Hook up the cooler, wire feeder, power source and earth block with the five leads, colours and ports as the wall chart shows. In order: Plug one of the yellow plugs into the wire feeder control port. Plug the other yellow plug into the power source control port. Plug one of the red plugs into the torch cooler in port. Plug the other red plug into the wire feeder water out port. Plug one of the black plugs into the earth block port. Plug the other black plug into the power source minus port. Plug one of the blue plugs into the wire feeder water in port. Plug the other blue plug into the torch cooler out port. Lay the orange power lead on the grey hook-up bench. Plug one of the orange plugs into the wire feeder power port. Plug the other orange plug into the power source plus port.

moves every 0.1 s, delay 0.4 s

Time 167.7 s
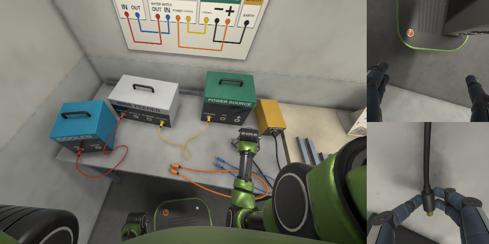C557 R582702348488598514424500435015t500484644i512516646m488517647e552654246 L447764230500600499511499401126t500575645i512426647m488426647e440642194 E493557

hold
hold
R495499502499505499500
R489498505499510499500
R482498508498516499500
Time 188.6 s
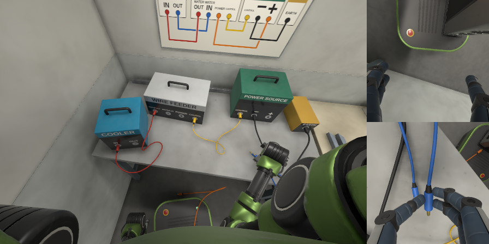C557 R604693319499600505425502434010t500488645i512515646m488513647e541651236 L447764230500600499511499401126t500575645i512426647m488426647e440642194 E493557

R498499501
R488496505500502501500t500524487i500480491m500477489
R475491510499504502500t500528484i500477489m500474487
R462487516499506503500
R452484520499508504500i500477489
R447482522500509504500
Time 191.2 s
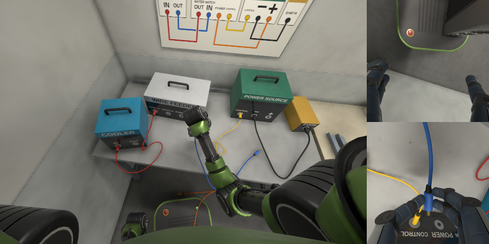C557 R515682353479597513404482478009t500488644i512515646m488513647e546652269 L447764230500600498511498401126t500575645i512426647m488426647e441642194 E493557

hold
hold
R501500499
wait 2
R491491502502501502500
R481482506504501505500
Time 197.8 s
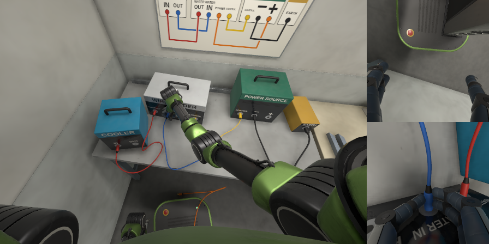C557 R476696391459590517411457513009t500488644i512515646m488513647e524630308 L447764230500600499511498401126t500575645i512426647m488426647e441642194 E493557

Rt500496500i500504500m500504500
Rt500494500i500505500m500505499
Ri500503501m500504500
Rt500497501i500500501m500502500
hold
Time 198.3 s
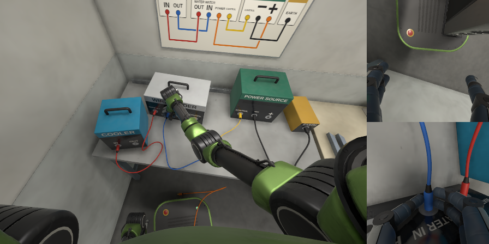C557 R477696392459590517411457513015t500485645i512518646m488516647e524629309 L447764230500600498511498401126t500575645i512426647m488426647e441642194 E493557

R501499499t500499501
hold
hold
R500485493
R498472485
R494465469502504500500
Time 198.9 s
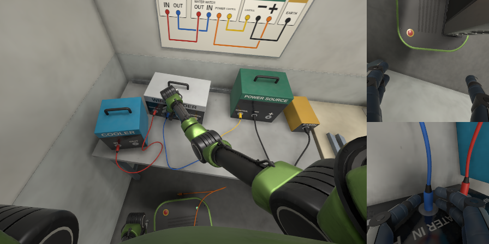C557 R477696392459590517411457513024t500479646i512520647m488520647e524629308 L447764230500600499511498401126t500575645i512426647m488426647e441642194 E493557

R494467454504508500500
R505477444506511500500
R521486442507512501500
R539496447508512502500
R550501454509512502500
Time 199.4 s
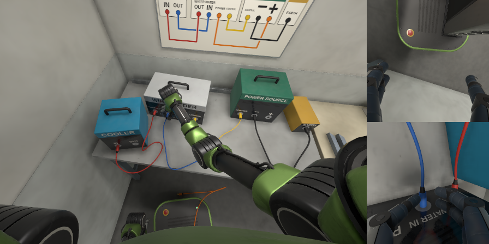C557 R475688386459589519411457514024t500479646i512520647m488520647e525633304 L447764229500600498511498401126t500575645i512426647m488426647e441642194 E493557

R557504459509512502500
R559505461509513501500
R559505462507513500500
R558505463506513499500
R558504463504514498500
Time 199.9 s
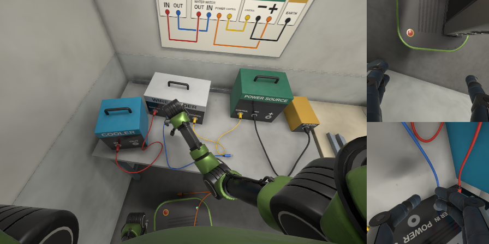C557 R487684365463585536415453524024t500479646i512520647m488520647e536648281 L447764230500600499511499401126t500575645i512426647m488426647e441642194 E493557

R558505463503514497500
R558505464501515497500
R558505464500515496500
R556504465500515496500
R553504466500515496500
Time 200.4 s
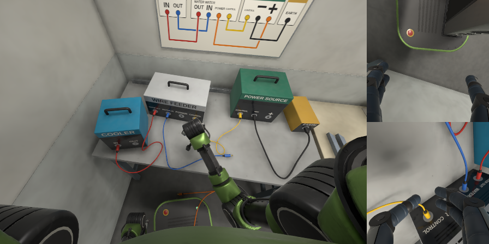C557 R514686348473581552421451537024t500479646i512520647m488520647e555654252 L447764230500600499511499401126t500575645i512426647m488426647e441642194 E493557

R545504471501513497500
R536503477502510497500
R522502486
R511501493
hold
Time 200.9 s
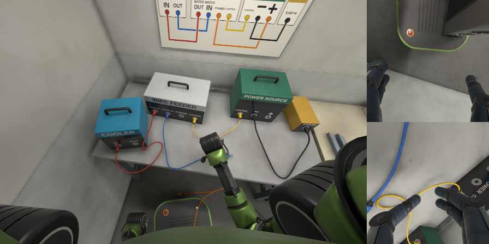C557 R536687334487582556428454552024t500479646i512520647m488520647e561652236 L447764230500600499511499401126t500575645i512426647m488426647e441642195 E493557

hold
hold
hold
hold
hold
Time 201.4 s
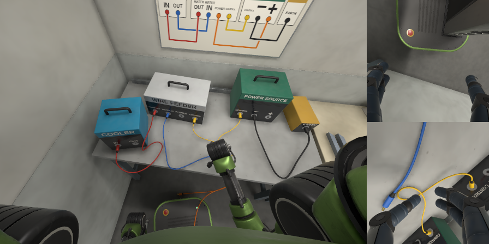C557 R543688330493581558430454555024t500479646i512520647m488520647e563650227 L447764230500600499511499401126t500575645i512426647m488426647e441642195 E493557

R499500501
hold
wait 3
R501496500e499496500 L500496500e500496500
R501488500e499488500 L500488500e500488500
R500479500e499480500 L500479500e500479499
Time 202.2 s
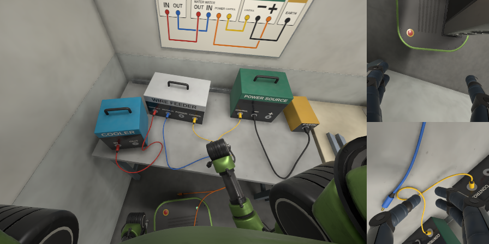C557 R543688330493581558430455555024t500479646i512520647m488520647e563650228 L447764230500600499511499401126t500575645i512426647m488426647e441642195 E493557

R500471500e499475501 L500471500e500473497
R500469500e499474501 L500469500e500471497
R500469500e499474501 L500469500e500472497
R500472500e500474500 L500473500e500473499
R500474500e500474500 L500474500e500474500
R500474500e500474500 L500474500e500474500
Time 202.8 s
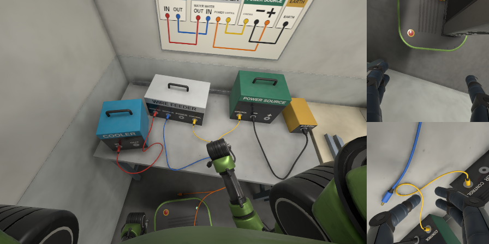C557 R543688330493581558430455555024t500479646i512520647m488520647e563650228 L447764230500600499511499401126t500575645i512426647m488426647e441642194 E493557

R500474500e500474500 L500474500e500474500
R500477500e500474499 L500477499e500475502
R500483500e500476499 L500483499e500479505
hold
hold
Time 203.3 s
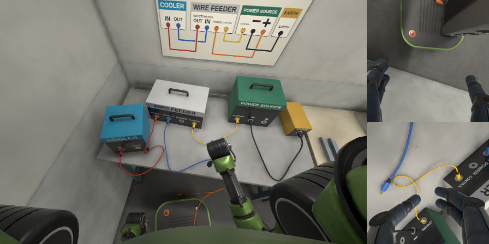C557 R543687330493581558430455555024t500479646i512520647m488520647e563650228 L447763230500600499511499401126t500575645i512426647m488426647e441641193 E493557

R500500500
hold
hold
R503506500498505501500 L500500500
R507514500496510502500
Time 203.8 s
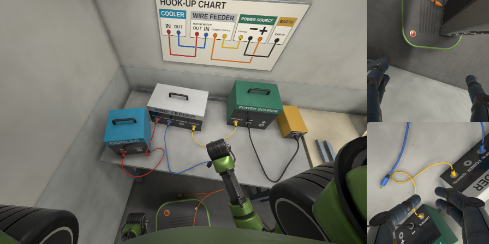C557 R543688330493581558430455555024t500479646i512520647m488520647e563650228 L447765230500600499511499401126t500575645i512426647m488426647e441642195 E493557

R511523500494515502500
R513528500493518503500
R515531500493519504500
R516532500494520504500
R518532499494521505500
R519531499494521505500
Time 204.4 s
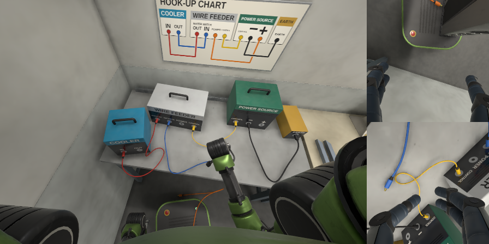C557 R545692330497583555436455563024t500479646i512520647m488520647e562651229 L447765230500600499511499401126t500575645i512426647m488426647e441642195 E493557

R520529499493521506500
R521528499493521506500
R522526500494520506500
R523523500494519506500
R523520499496514505500
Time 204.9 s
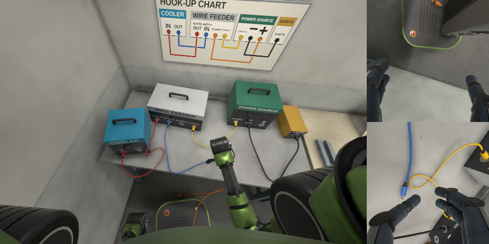C557 R553707330507589546464459584024t500479646i512520647m488520647e557652235 L447765230500600499511499401126t500575645i512426647m488426647e441642195 E493557

R522517499497509503500
R515512498
R508506499
hold
hold
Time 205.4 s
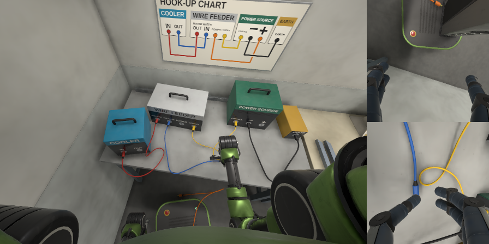C557 R562717329510593536489465593024t500479646i512520647m488520647e554653239 L447765230500600499511499401126t500575645i512426647m488426647e441642194 E493557

hold
R500507499494501501500
R500515498488502501500
R501521497486502502500
R501523497487501502500
R500521497491501501500
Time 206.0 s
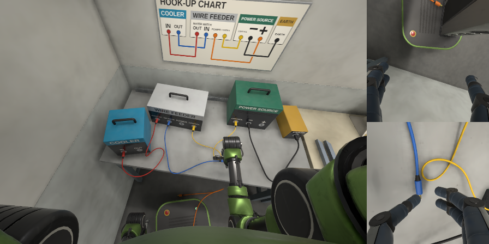C557 R566720329510593535493466594024t500479646i512520647m488520647e553653241 L447765230500600499511499401126t500575645i512426647m488426647e441642195 E493557

R500517498493501500500
R500510496
R500504494
R500501491
R500500491
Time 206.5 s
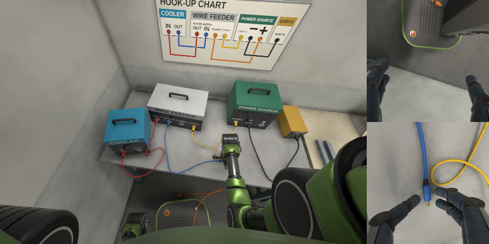C557 R566728327508598519495481598024t500479646i512520647m488520647e554654249 L447765230500600499511499401126t500575645i512426647m488426647e441642194 E493557

R500500491
R501500492
R500502497499500500500
R500504502
R500507504498500500500
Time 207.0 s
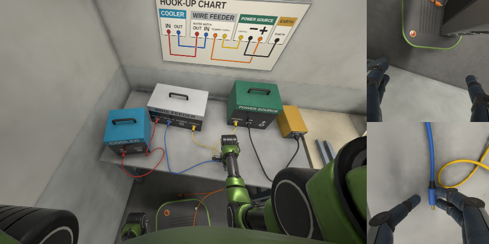C557 R566731325509598516496485599024t500479646i512520647m488520647e554654250 L447765230500600499511499401126t500575645i512426647m488426647e441642194 E493557

R500508503
R500507501
Ri500498499
hold
hold
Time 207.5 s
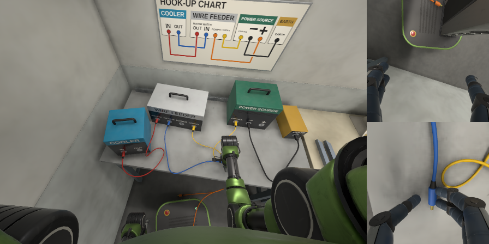C557 R566732325509599515496486599025t500479646i512522647m488520647e554654251 L447765230500600499511499401126t500575645i512426647m488426647e441642195 E493557

Rt500497501
hold
Ri500500501
Rt500497501
hold
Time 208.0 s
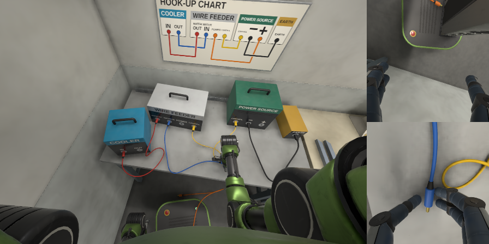C557 R566733325509599513496487599023t500480645i512520646m488520647e554654252 L447765230500600499511499401126t500575645i512426647m488426647e441642195 E493557

Rt500496501
Rt500503501i500494500m500495500
hold
Ri500494500m500495500
Rt500504501i500494500m500494500
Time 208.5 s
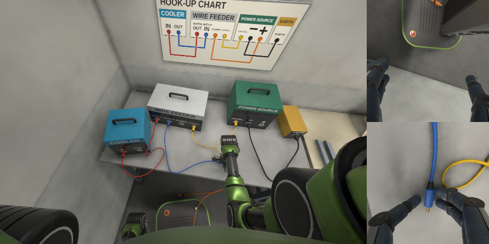C557 R566733325509599513496487599023t500480645i512520647m488520647e554654252 L447765230500600499511499401126t500575645i512426647m488426647e441642195 E493557

Rt500504500i500499499m500495500
Rt500499500m500494500
Rm500494500
Rt500503499i500495499m500497499
Rt500512496i500489497m500493496
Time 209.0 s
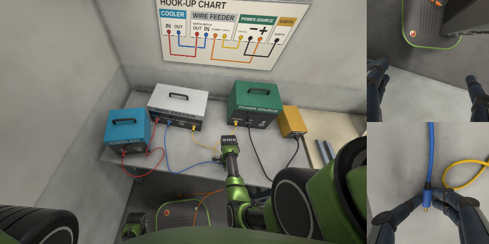C557 R566733325509599513496487599014t500483645i512515648m488514647e554654252 L447765230500600499511499401126t500575645i512426647m488426647e441642195 E493557

Rt500518493i500485495m500488494
R500499501502500500500t500519492i500485494m500487494
R500491500504499500500m500486494
R500482500508499500500i500485494
R500472498512498500500
